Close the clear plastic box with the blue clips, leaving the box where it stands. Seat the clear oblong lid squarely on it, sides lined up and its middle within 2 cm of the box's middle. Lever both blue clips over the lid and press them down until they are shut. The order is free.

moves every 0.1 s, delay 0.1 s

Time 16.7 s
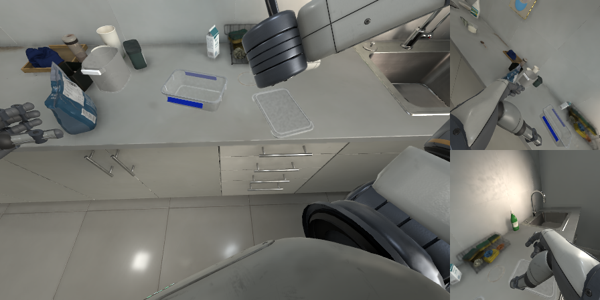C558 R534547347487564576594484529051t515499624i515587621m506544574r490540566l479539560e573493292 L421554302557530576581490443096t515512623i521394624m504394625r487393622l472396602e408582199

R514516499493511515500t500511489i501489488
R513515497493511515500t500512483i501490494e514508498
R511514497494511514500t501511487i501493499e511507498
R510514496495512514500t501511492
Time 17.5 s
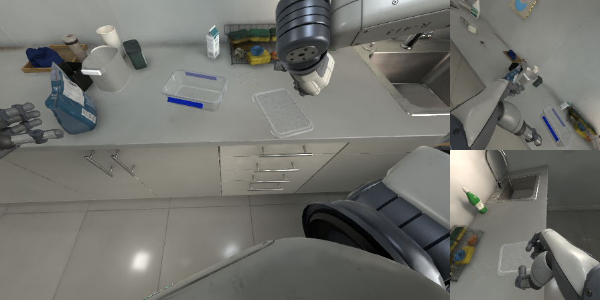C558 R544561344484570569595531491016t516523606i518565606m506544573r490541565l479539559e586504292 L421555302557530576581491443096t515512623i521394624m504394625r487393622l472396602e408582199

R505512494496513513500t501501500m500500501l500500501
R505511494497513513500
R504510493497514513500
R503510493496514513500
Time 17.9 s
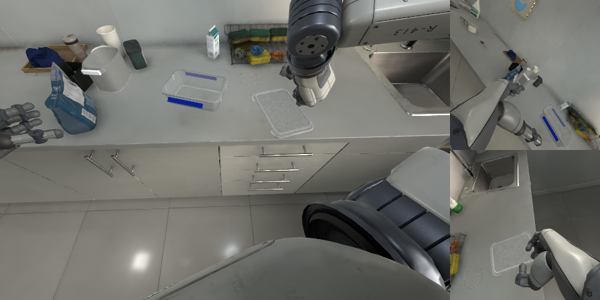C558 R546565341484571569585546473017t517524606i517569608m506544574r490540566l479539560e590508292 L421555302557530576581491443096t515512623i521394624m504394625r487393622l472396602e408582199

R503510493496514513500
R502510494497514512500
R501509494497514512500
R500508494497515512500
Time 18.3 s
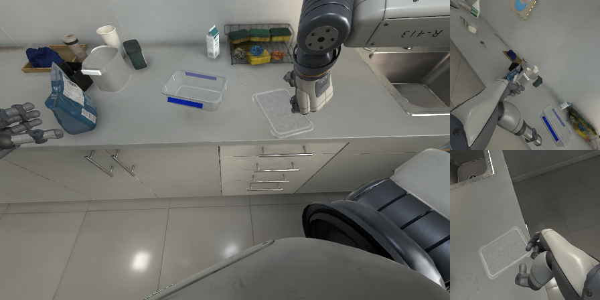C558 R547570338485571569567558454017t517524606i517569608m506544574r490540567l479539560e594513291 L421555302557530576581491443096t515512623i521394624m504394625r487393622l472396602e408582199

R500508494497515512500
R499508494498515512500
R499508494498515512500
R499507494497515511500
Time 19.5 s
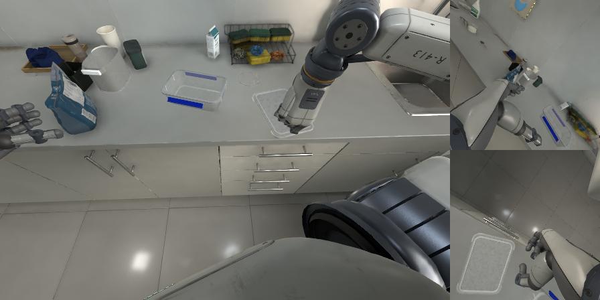C558 R545578332497574567487566426017t517524606i517569608m506544574r490540567l479539560e602531288 L421555302557530576581491443096t515512623i521394624m504394625r487393622l472396602e408582199

R497504498498516510500
R497504499498516510500
R497503499497516510500
R497503500497516510500
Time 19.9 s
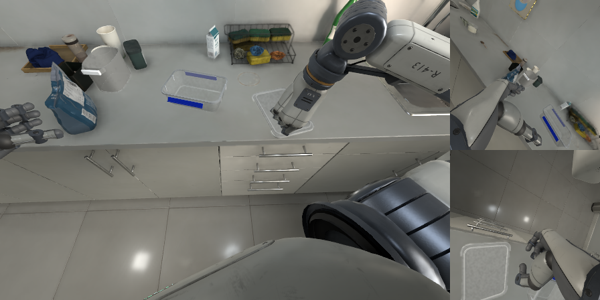C558 R543580331502576565460560431017t517524606i517569608m506544574r490540567l479539560e604539286 L421555302557530576581491443096t515512623i521394624m504394625r487393622l472396602e408582199

R497503500498516510500
R497503501498517510500e501519495
R498502501497517510500
R499502502497517509500
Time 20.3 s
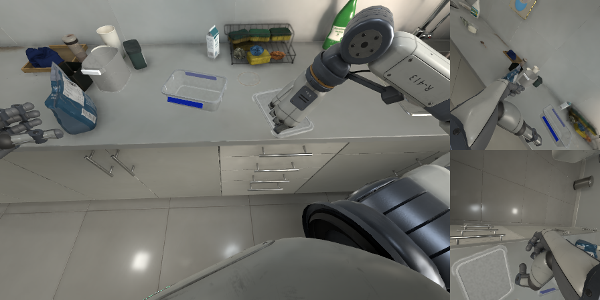C558 R542581331506579561436550441017t517524606i517569608m506544574r490540567l479539560e604549285 L421554302557530576581491443096t515512623i521394624m504394625r487393622l472396602e408582199

R498502502498516509500
R498502502498516509500
R499502503497517509500
R500502504497517509500
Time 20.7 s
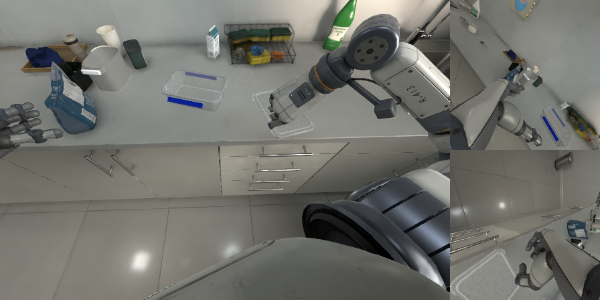C558 R542582332509583556417537458017t517524606i517569608m506544574r490540567l479539560e604556282 L421554302557530576581491443096t515512623i521394624m504394625r487393622l472396602e408582199

R500502504497517509500
R501502503497517509500
R501502504497516509500
R502502504497516509500
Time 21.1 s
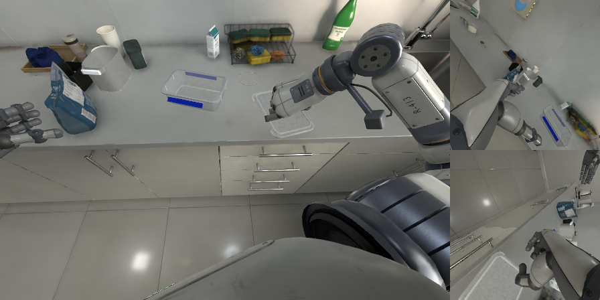C558 R542583333511587548405524480017t517524606i517569608m506544574r490540567l479539560e603563280 L421554302557530576581491443096t515512623i521394624m504394625r487393622l472396602e408582199

R502502505497517508500
R503502505497517508500
R504502505496517508500
R504503505496517508500
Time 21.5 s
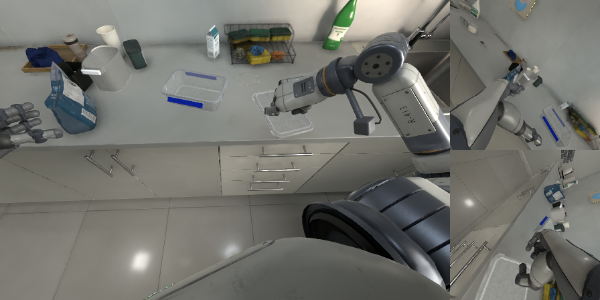C558 R543584335511590541401511504017t517524606i517569608m506544574r490540567l479539560e602569277 L421554302557530576581491443096t515512623i521394624m504394625r487393622l472396602e408582199

R505503505497517508500
R506503505497517508500
R506503505496518507500
R507504505496518507500
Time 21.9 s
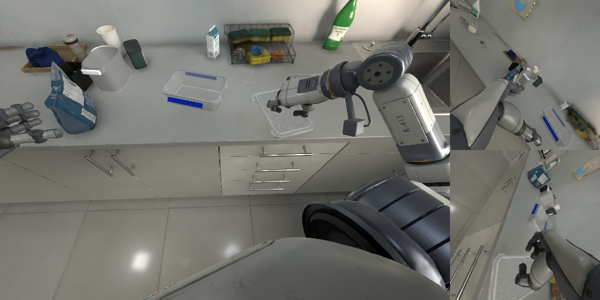C558 R545585337510594533404500529017t517524606i517569608m506544574r490540567l479539560e600574274 L421554302557530576581491443096t515512623i521394624m504394625r487393622l472396602e408582199

R508505505497517507500
R509507505496517507500e498508491
R509508505496517507500e498507491
R510509505497517506500
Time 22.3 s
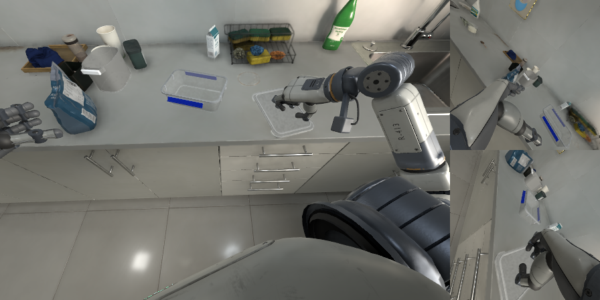C558 R546592339507597525415493552017t517524606i517569608m506544574r490540567l479539560e598581272 L419558299556530577583491444096t515512623i521394624m504394625r487393622l472396602e409585196

R510510504497518506500
R511511504496518506500
R512512503496518506500
R513514503496518506500e487517491
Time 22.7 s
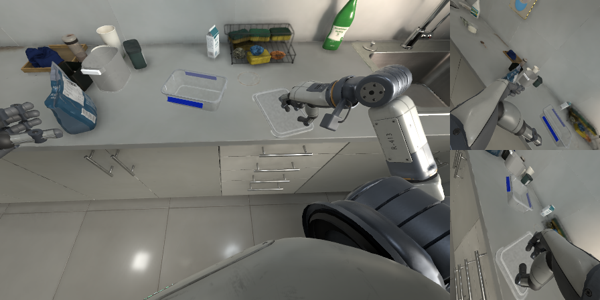C558 R551596340503598518432489573017t517524606i517569608m506544574r490540567l479539560e596585268 L419558299556530577583491444096t515512623i521394624m504394625r487393622l472396602e409585196

R514515503496518505500e474529495
R514517502496518505500e464535499
R514518501496518505500e463531499
R512516501497516504500e469523499
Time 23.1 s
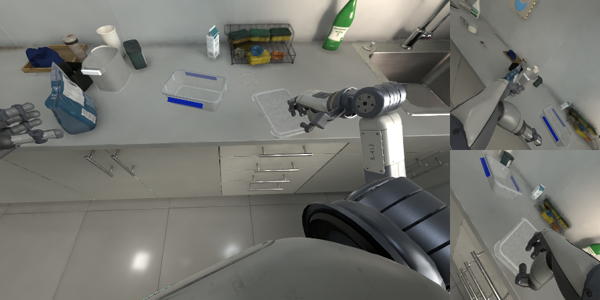C558 R559600341499599511458490590017t517524606i517569608m506544574r490540567l479539560e587593264 L421555302557530576581491443096t515512623i521394624m504394625r487393622l472396602e408582199

R509512500498512502500e478514499
R505507500e489507500
R502502500499502500500e497502501
hold
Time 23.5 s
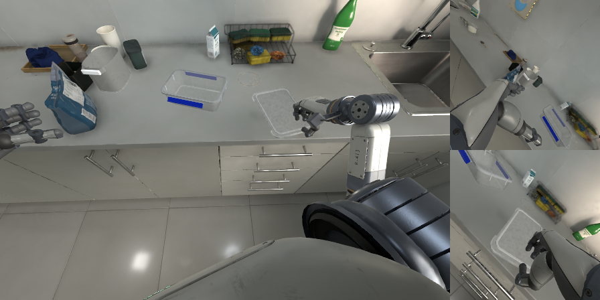C558 R562604341497600509471491595017t517524606i517569608m506544574r490540567l479539560e577600264 L421554302557530576581491443096t515512623i521394624m504394625r487393622l472396602e408582199

hold
R499505500e495502498
R499510500e490506497
R498514501499499500500e485508498
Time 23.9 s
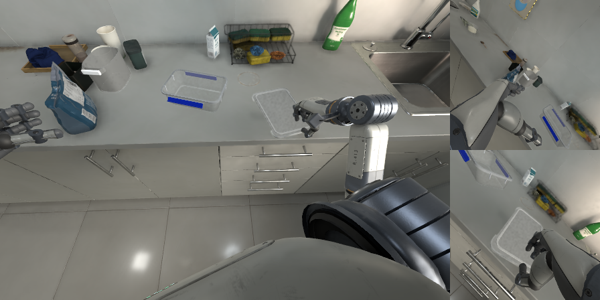C558 R562605341497600508472492596017t517524606i517569608m506544574r490540567l479539560e576600264 L421554302557530576581491443096t515512623i521394624m504394625r487393622l472396602e408582199

R498515501
R499513500
R500510500
R500508500
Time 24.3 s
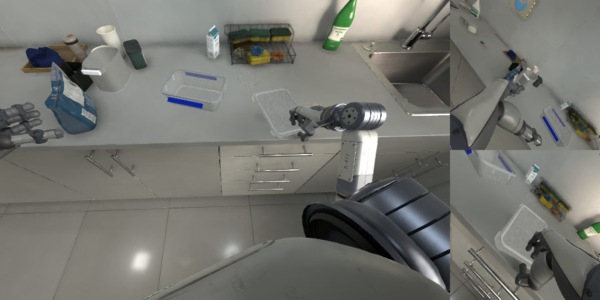C558 R561611342497600508471492595017t517524606i517569607m506544574r490540567l479539560e571603262 L421555302557530576581491443096t515512623i521394624m504394625r487393622l472396602e408582199

R500509499
Rt500505500i500497502
Ri500498503
hold
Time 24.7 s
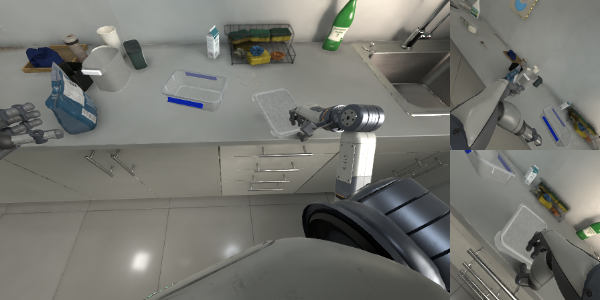C558 R561611342497600509471490595015t517526606i518567605m506544574r490540567l479539560e571603261 L421555302557530576581491443096t515512623i521394624m504394625r487393622l472396602e408582199

Rt500499500i500498503
Ri500497503
hold
Rt500504498i500499501r500500499
Rt501513495i501492498m500500497r500500497l500500498
Rt502520492i502486495
Rt502520492i502485495m500500497r500500497l501500497
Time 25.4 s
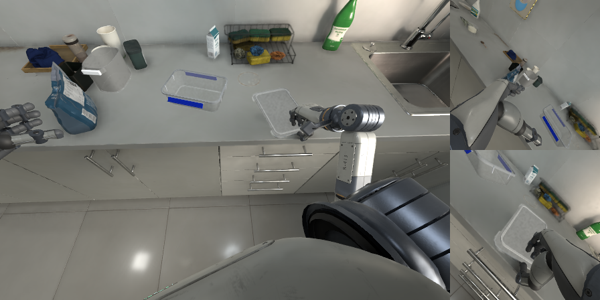C558 R561611342497600509471491595012t517527606i518565604m506543574r490540566l479539559e571603261 L421555302557530576581491443096t515512623i521394624m504394625r487393622l472396602e408582199

Rt502520492i502489497m500500497r500500497
Rt502517493i501491499m500500497l501501497
Rm500500497r500500497
Rt502516491i501490497m500500497r500500497l500500498
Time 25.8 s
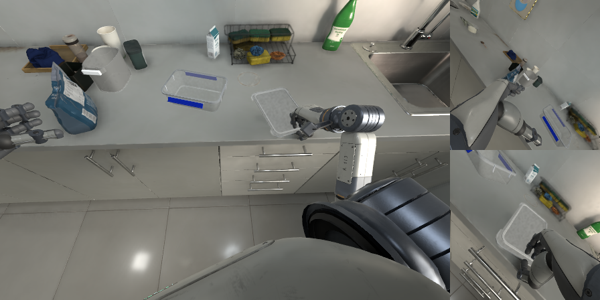C558 R561611342497600508471491595003t518533605i519558602m506544569r490540562l479539556e571603261 L421554302557530576581491443096t515512623i521394624m504394625r487393622l472396602e408582199

Ri502490497m500500497l500500498
Rm500500497r500501497l500500498
R500507501499500500500
Rt502516490i501489496m500501498l500501498
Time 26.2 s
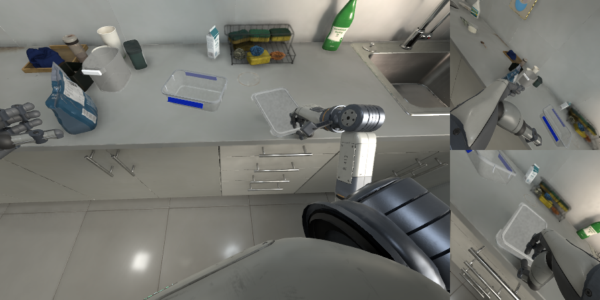C558 R561611342498600508471492595003t518533606i520558603m507544566r491540559l479540553e571603261 L421555302557530576581491443096t515512623i521394624m504394625r487393622l472396602e408582199

Ri500489495m500501498r499501498
hold
hold
hold
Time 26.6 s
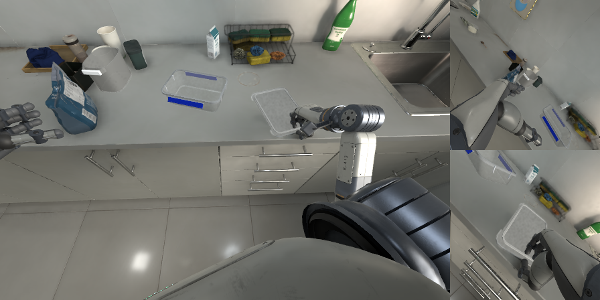C558 R561611342497600508471491595003t517534606i519559604m507545563r490542556l478541551e571603261 L421555302557530576581491443096t515512623i521394624m504394625r487393622l472396602e408582199

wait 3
R501505501
R501503501500500500500
R501498500502500501500
R500491500503500501500
R498481502504498501500t502520488i503484492r500501499l500501499
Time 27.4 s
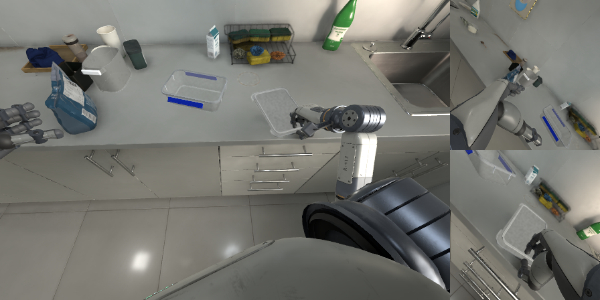C558 R561611342497599509471490595003t518534606i519559604m507545563r490542556l478541551e571603261 L421555302557530576581491443096t515512623i521394624m504394625r487393622l472396602e408582199

R497474503503495501500
R495469505502493501500i504482490
R493465507502491501500
R490465508501490502500
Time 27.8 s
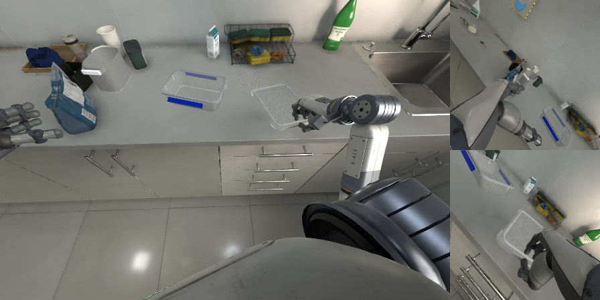C558 R560601343494599513465485593003t518534607i518559607m507545563r490543555l478542551e573601266 L421554302557530576581491443096t515512623i521394624m504394625r487393622l472396602e408582199

R487470509501489502500i504482487
R481477513501487501500
R475485516501486501500
R468493518501484502500
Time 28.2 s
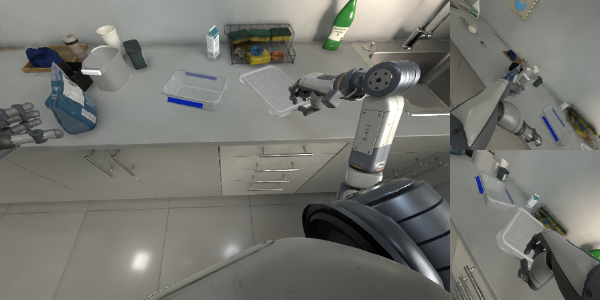C558 R554588347491599514450483585003t517534607i519558606m507545563r490543555l478542551e578595280 L421554302557530576581491443096t515512623i521394624m504394625r487393622l472396602e408582199

R464498520502483502500
R461500522502482502500
R460501523502482503500
R460501524502483503500
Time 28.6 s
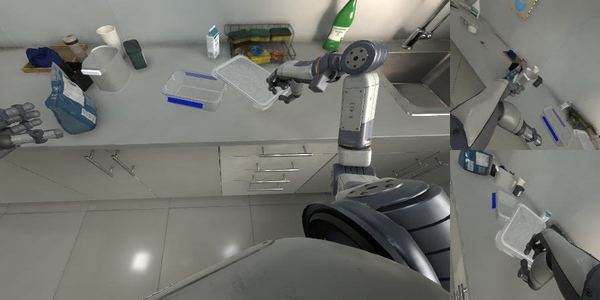C558 R538586355485598512431481570003t517533607i519558606m507545563r490543555l478542551e575591290 L421555302557530576581491443096t515512623i521394624m504394625r487393622l472396602e408582199

R459501524502483502500
R458501524502483502500
R458502524502483502500
R459502523502484502500
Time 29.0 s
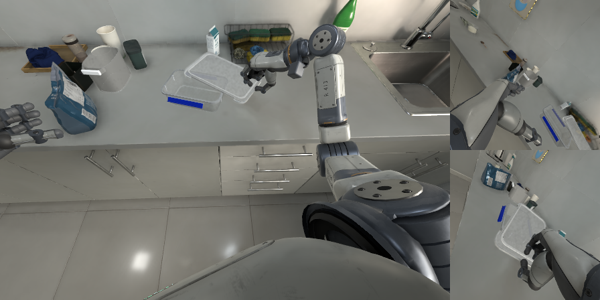C558 R521586365480598509416478549003t517533607i519558606m507545563r490543555l478542551e567585302 L421555302557530576581491443096t515512623i521394624m504394625r487393622l472396602e408582199

R462502521502486503500
R468504518502488502500
R476507513501491501500
R486507507501495501500
